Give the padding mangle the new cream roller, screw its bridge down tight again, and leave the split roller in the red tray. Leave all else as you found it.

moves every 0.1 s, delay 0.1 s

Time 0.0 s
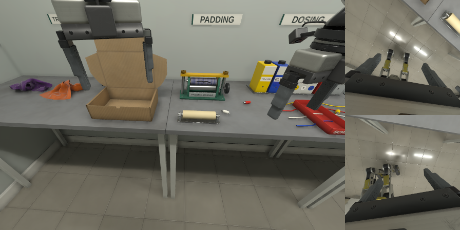C537 R569546314500600500596500529110e618505264 L473529315500600500596500529110e421486265 E483537

hold
E507508
E523525
E536539
E536538
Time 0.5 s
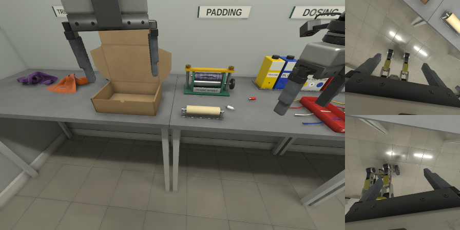C540 R573544311500600500597500525110e620504259 L477528316500600500597500525110e423484270 E486540

hold
hold
hold
hold
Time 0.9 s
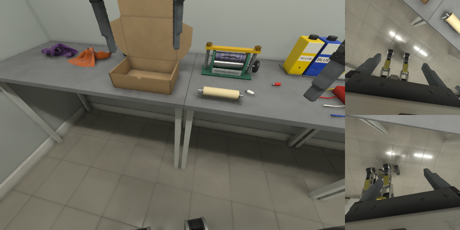C546 R581542304500600500599500514110e623501247 L486526319500600500599500514110e428482279 E492546

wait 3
B500500498
B500500492
B500500482
B500500472
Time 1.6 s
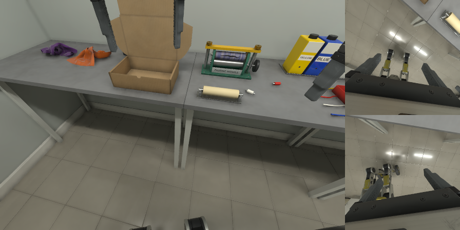C546 R581542304500600500599500514110e623501247 L486525319500600500599500514110e428482279 E492546

L501500500 B500500463
R501500499 B500500455
B500500447
L501500500 B500500440
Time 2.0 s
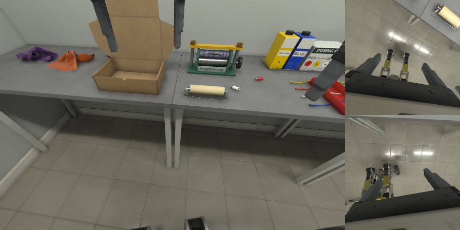C546 R581542304500600500599500514110e623501247 L487526319500600500599500514110e428482279 E492546

B500500434
B500500429
B500500424
B500500421
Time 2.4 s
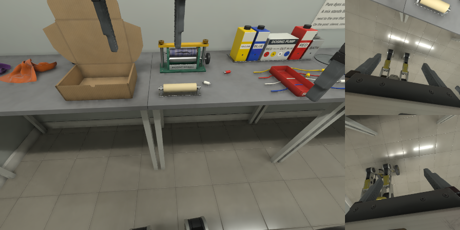C546 R581542304500600500599500514110e623502247 L487526320500600500599500514110e428482279 E492546

B500500420
B500500419
B500500419
B500500420
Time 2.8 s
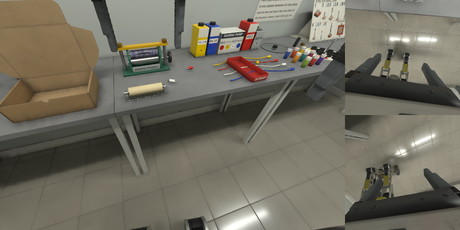C546 R581542304500600500599500514110e623502247 L487526320500600500599500514110e428482279 E492546

B500500423
B500500427
B500500432
B500500438
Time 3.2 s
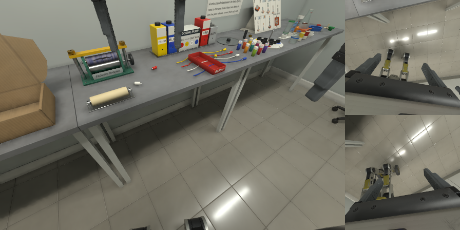C546 R581542304500600500599500514110e623502247 L487526320500600500599500514110e428482279 E492546

B500500445
B500500452
B500500460
B500500468
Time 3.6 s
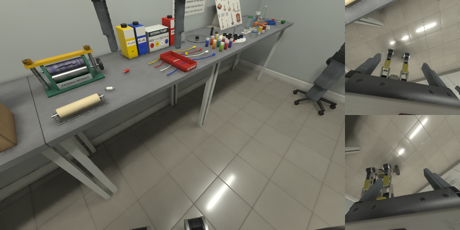C546 R581542304500600500599500514110e623502247 L487526320500600500599500514110e428482279 E492546

L499500500 B500500478
B500500488
R499500501 L499500500 B502500498
B509500508
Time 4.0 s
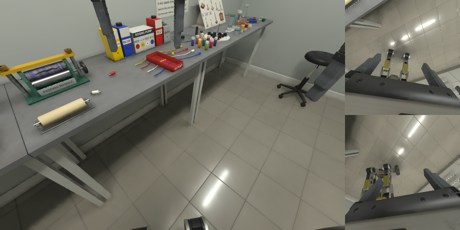C546 R581542304500600500599500514110e623502247 L486526320500600500599500514110e428482279 E492546

B520500519
B532501529
R499501502 L499501502 B543502539
L498501501 B552502547
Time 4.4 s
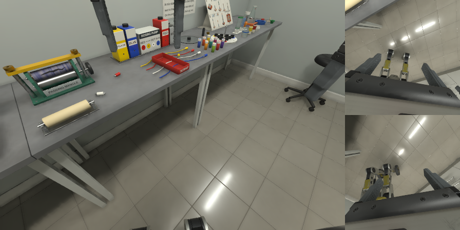C546 R581542304500600500599500514110e622501247 L486525319500600500599500514110e428482279 E492546

B559502553
R500500501 B563503557
B565504559
B564504559
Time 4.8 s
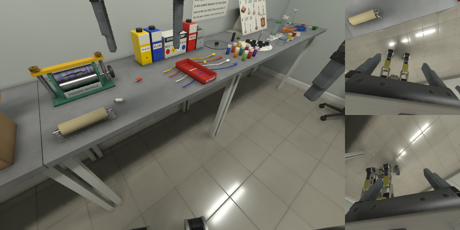C546 R581542304500600500599500514110e622501247 L486526319500600500599500514110e427482279 E492546

R499500500 B561504557
B556503552
B549502546
B540501537
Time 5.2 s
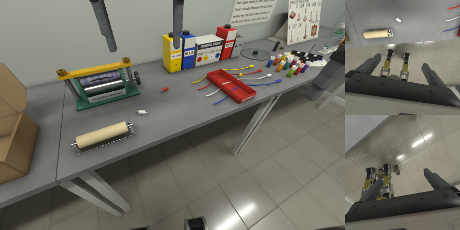C546 R581542304500600500599500514110e622501247 L486526319500600500599500514110e428482278 E492546

B530501528
R501499498 B518501517
L501499499
B501500501
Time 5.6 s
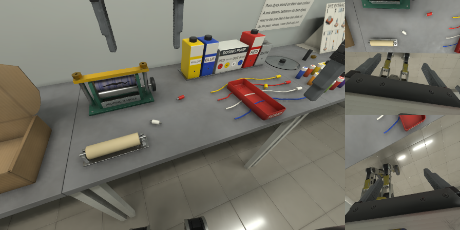C546 R581542304500600500599500514110e623501246 L486526319500600500599500514110e428482278 E492546

hold
B502499502
B504500503
B505500504
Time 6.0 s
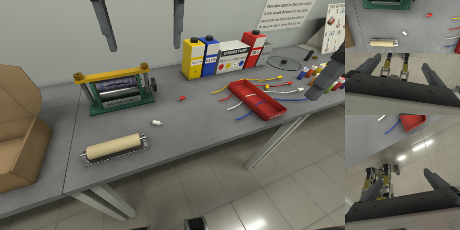C546 R581542304500600500599500514110e623501247 L486525320500600500599500514110e428482279 E492546

R500500500 B506500505
B506500506
B507500506
B508500507
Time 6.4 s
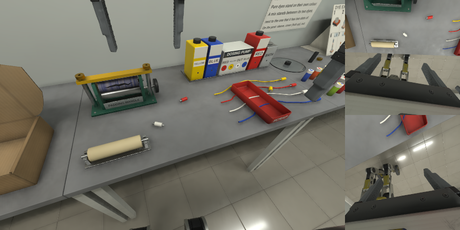C546 R581542304500600500599500514110e623501247 L486526320500600500599500514110e428482279 E492546

B508500507
L500500500 B508500508
B509500508
B510500509
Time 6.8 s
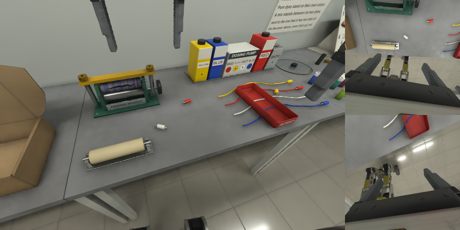C546 R581542304500600500599500514110e623501247 L486525320500600500599500514110e428482279 E492546

B510500509
B510500510
B511500510
B511500510
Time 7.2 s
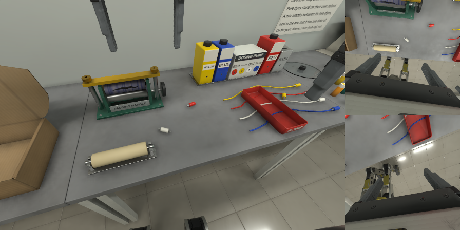C546 R581542304500600500599500514110e623501247 L486525319500600500599500514110e428482279 E492546

B511500510
B511500510
B510500509
B510500509
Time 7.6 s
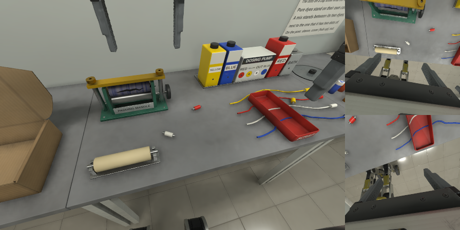C546 R581542304500600500599500514110e623501247 L486525319500600500599500514110e428482279 E492546

B510500509
B510501509
B510501509
B509500509
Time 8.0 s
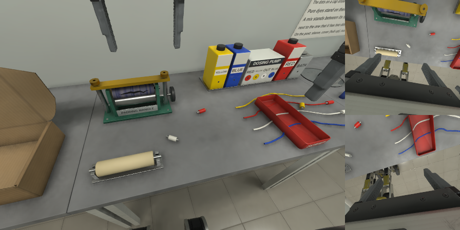C546 R581542304500600500599500514110e623501247 L486525319500600500599500514110e428482279 E492546

B508500508
B508500507
B507500506
B506500506
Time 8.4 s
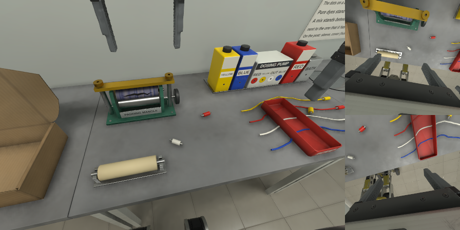C546 R581542304500600500599500514110e623501247 L486525319500600500599500514110e428482279 E492546

B505500505
B505500504
B504500503
B503500503
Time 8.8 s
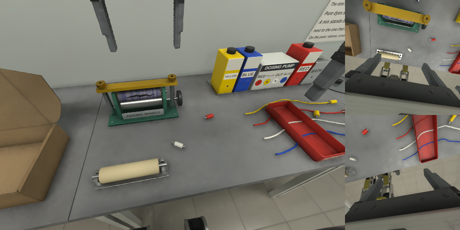C546 R581542304500600500599500514110e623501247 L486525319500600500599500514110e428482279 E492546

hold
B501500501
hold
hold
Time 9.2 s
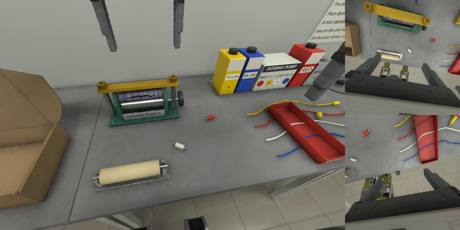C546 R581542304500600500599500514110e623501247 L486525319500600500599500514110e428482279 E492546

hold
hold
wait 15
R500500500500525500495 L493504504500515500496
R500500500500549500491 L486508508500531500491
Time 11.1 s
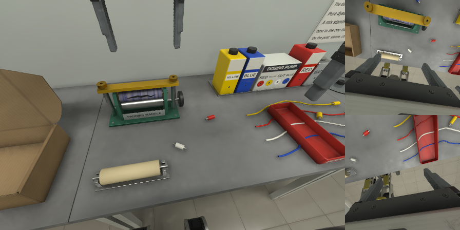C546 R581542304500600500599500514110e623501247 L486525319500600500599500514110e428482279 E492546

R499499500500558500500e489477489 L483511510500538500500
R500500500500559500495 L483510509500539500496e487513505
R501500500500560500500 L483510509500540500500e487513504
R500500500500560500496 L482510510500540500495e487514505
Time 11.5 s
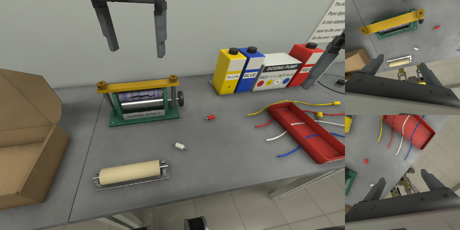C546 R581542304500600500579500439096e618492243 L480529323500600500593500464097e422488281 E492546

R499500500500559500500 L483511510500540500500e488514505
R500500500500559500495e483478492 L483511510500540500495e488514504
R500500500500559500500e491490496 L483511509500540500500e489514503
R500500500500559500496e498498499 L483510510500540500496e489514502
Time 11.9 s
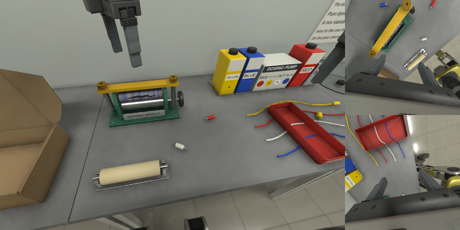C546 R581542304500600500502500400087e611482239 L472534327500600500556500417087e417494283 E492546

R500500500500560500500e500500499 L483510510501540500500e490513502
R500500500500560500495e500500499 L483510510501540500495e490512502
R500500500500559500500e501501500 L482511509500540501500e491512502
R500500500500559500496e501500500 L483511509500540501496e492512501
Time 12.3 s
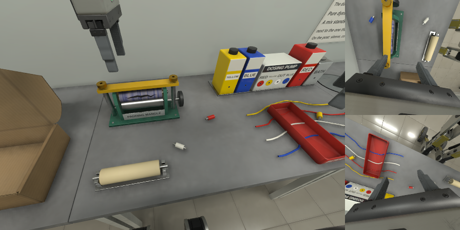C546 R581542304500600500424500435078e610481238 L465538332501600500500500400078e412500284 E492546

R500500500500560499500e500500500 L483510510500540500500e492512501
R500500500500560499496e499500500 L483510510500540500495e492511500
R500500500500559500500e499500500 L483511510500540500500e493510500
R500500500500559500495e501501500 L483510510500540500496
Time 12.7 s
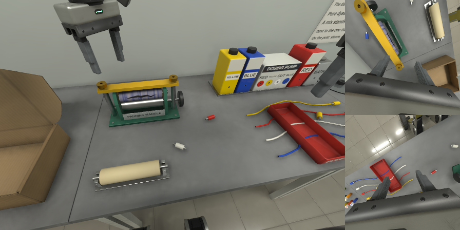C546 R581542304500600500402500518070e610481238 L457543336500600500443500418069e409505285 E492546

R500500500500560500500e502501501 L483510509500540500500
R500500500500560500495e499498500 L483510510501540500495
R500500500500559500500e498498499 L483510510501540500500
R500500500500559500496e500500500 L482510510500540500496
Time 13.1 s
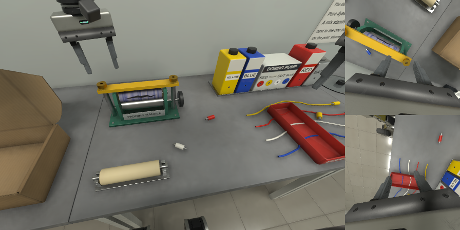C546 R581542304500600500452500588060e610481238 L450548340500600500407500464060e406509285 E492546

R500500500500560500500e502502501 L483510509500539500500
R500500500500556500500 L485510508500535500500
R500500500500535500500e492492498 L491506505500522500500
hold
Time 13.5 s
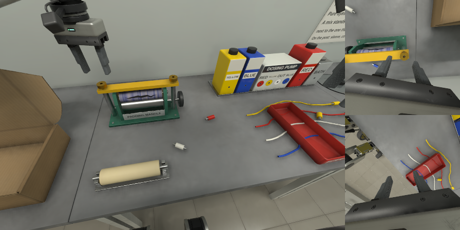C546 R581542304500600500536500593056e609480238 L442552344500600500402500519056e404513285 E492546

hold
R501500500500500500500
hold
L500500500
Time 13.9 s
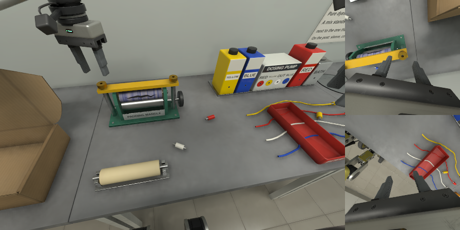C546 R581542304500600500546500589056e608479238 L442552344500600500403500526056e404513285 E492546

hold
R502502499500500501500
R504504497499501502500e507508498
R506506495499501503500e511513497
R507508495498501504500e514516497
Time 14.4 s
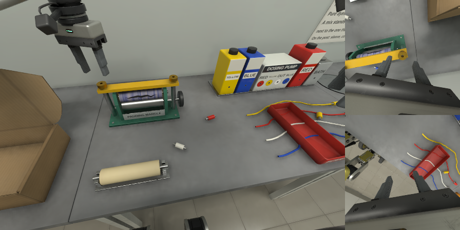C546 R582543304499600500547501588056e610480237 L442552344500600500403500526056e404513285 E492546

R507510494498501505500e515520498
R506512494498501506500e518526498
R504514495498500507500e519530499
R502516497498499508500e519534502
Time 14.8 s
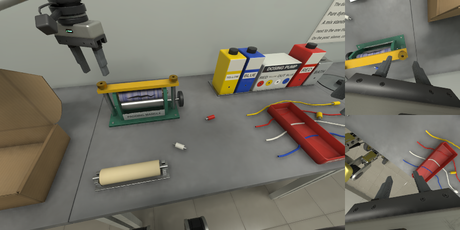C546 R585547301491600497548507587056e617489236 L442552344500600500403500526056e404513285 E492546

R498517500498499510500e519538505
R493517503498498511500e517540510
R488516506498496511500e515543515
R483515509499494511500e512545520
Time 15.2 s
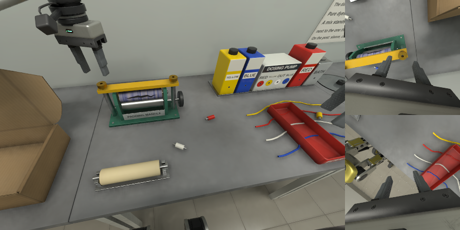C546 R584554301477597494545516588056e625505238 L442552344500600500403500526056e404513285 E492546

R478514511499492511500e508544526
R472512513499489510500e503540533
R468509515500487508500e497536539
R464506516501486506500e492531543 Le500500499
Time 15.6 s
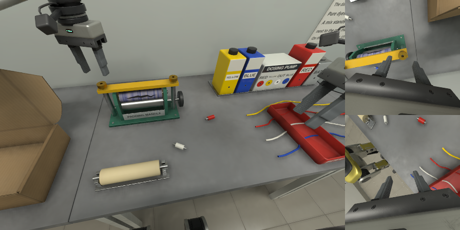C546 R575560306462592488530524592056e628524249 L442552344500600500403500526056e404513285 E492546

R461503517502485503500e488523547
R459500517503483501500e482514550
R458498517504482500500e478508549
R458495516505482499500e474500548
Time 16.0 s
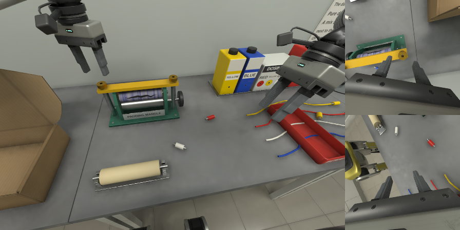C546 R558562313461590481506523597056e623534270 L442552344500600500403500526056e404513285 E492546

R458493515507482497500e472494544
R460492514508483495500e468488542
R462491512508483494500e469484537
R465491511509484494500e469481530
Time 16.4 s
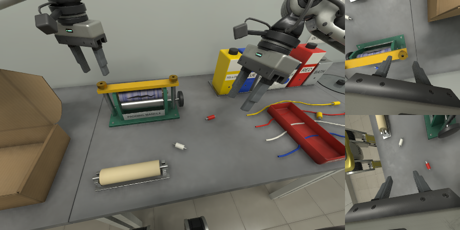C546 R540559319471593480481515597056e610533289 L442552344500600500403500526056e404513285 E492546

R468491509509486493500e470477525
R471491507509488493500e470477521
R475492506508489492500e472479517
R479493505507491493500e474480513
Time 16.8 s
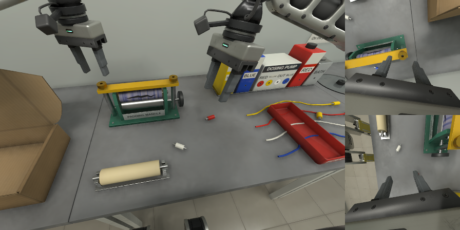C546 R526555323485598487461506592056e596523301 L442552344500600500403500526056e404513285 E492546

R482493505507492493500e478481509
R486494504506493494500e482483506
R490495502505495495500e486487504
R493497502504497497500e492492502
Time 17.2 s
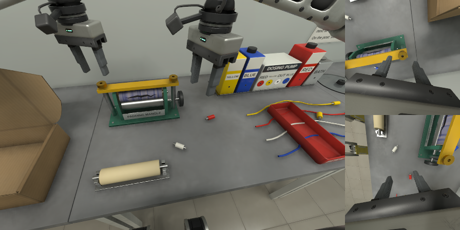C546 R518552325497600496450502586056e586515305 L442552344500600500403500526056e404513285 E492546

R496498501
R498499501501499499500
hold
R500500500500500500500
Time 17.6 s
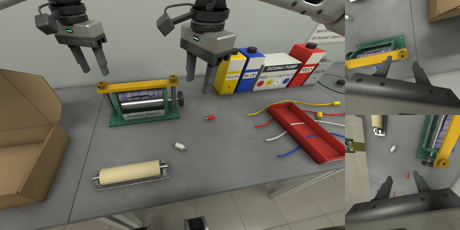C546 R516551326500600500447500585056e583512306 L442552344500600500403500526056e404513285 E492546

hold
R500500500
R496500508500506500500
R490501518500515500500
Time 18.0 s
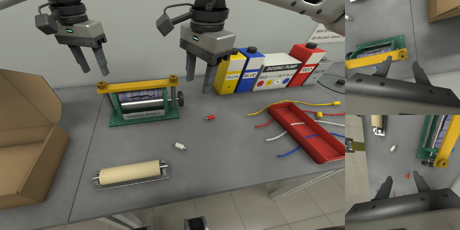C546 R516551326500600500447500585056e583512306 L442552344500600500403500526056e404513285 E492546

R483501529500523500500
R479502538500529500500
R477502542500533500500
R477502542500533500500
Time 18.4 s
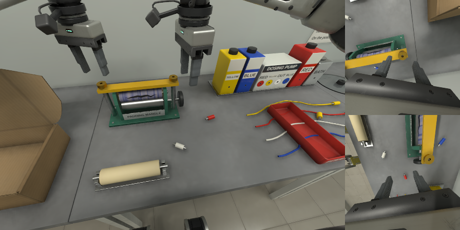C546 R509552337500600499476501597056e574512309 L442552344500600500403500526056e404513285 E492546

R481501536501529500500
R485501528501523500500
R491501517501513501500
hold
